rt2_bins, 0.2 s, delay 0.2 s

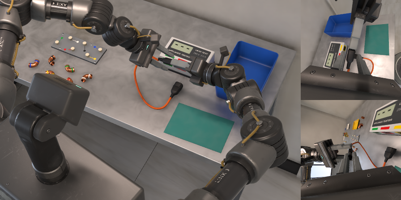R 654 123 183, -5 96 -28, 47 -22 -86, 11. L 649 158 176, 45 -50 -74, -89 -17 -43, 36. Camera -153 -491 1400, 43 40 -81, 62 -78 -5

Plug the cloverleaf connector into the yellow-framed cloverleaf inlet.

0 128 128 128 128 128 128 255 128 128 128 128 128 128 171
